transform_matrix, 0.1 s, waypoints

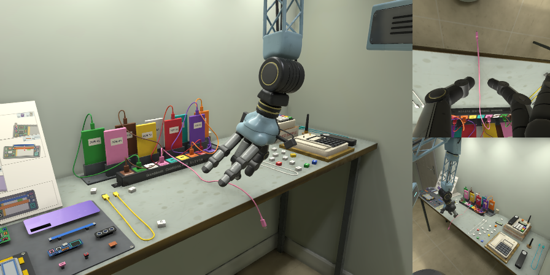R 365 414 899, 15 26 -95, -64 76 10, 27, tips 0 -26 176, 30 128 154, 0 24 178, -30 128 154. Base. Camera -398 589 1231, 95 -9 -29, -9 -100 0
matrix: -0.753 -0.640 0.154 0.365 -0.594 0.762 0.258 0.414 -0.283 0.102 -0.954 0.899; gripper: 0.027; thumb: 0.000 -0.026 0.176; index: 0.030 0.128 0.154; middle: 0.000 0.024 0.178; ring: -0.030 0.128 0.154
base: 0.000 0.000 0.000

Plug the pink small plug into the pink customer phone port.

matrix: -0.781 -0.608 0.143 0.317 -0.580 0.791 0.196 0.354 -0.232 0.070 -0.970 0.866; gripper: 0.028; index: 0.030 0.129 0.153; ring: -0.030 0.128 0.153
